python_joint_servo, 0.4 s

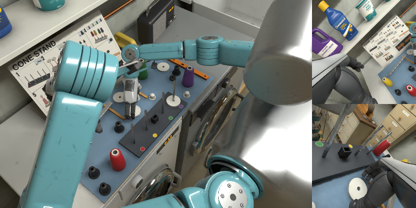R joints 77 2 -73 43 102 -81 -85, 516 13 32, 0 0 -100, -50 87 0, 66, tips 15 6 124, 21 87 125, 4 87 125. L joints 115 62 -49 118 93 -115 54, 383 295 429, 0 0 -100, -100 0 0, 96, tips 15 12 123, 21 -106 124, 4 -106 125. Torso joints 309. Base. Camera 64 435 859, 38 -47 -79, -78 -62 0
right.servo_j([1.339, 0.036, -1.274, 0.751, 1.773, -1.419, -1.488])
right.gripper.move(0.066)
right.move_thumb(0.015, 0.006, 0.124)
right.move_index(0.021, 0.087, 0.125)
right.move_middle(0.004, 0.087, 0.125)
left.servo_j([1.999, 1.078, -0.854, 2.063, 1.624, -2.007, 0.940])
left.gripper.move(0.096)
left.move_thumb(0.015, 0.012, 0.123)
left.move_index(0.021, -0.106, 0.124)
left.move_middle(0.004, -0.106, 0.125)
torso.move(0.309)
base.move(0.000, 0.000, 0.000)

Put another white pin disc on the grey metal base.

right.servo_j([1.344, 0.031, -1.326, 0.727, 1.816, -1.390, -1.514])
right.gripper.move(0.067)
right.move_thumb(0.015, 0.005, 0.124)
left.servo_j([2.000, 1.077, -0.854, 2.062, 1.624, -2.008, 0.940])
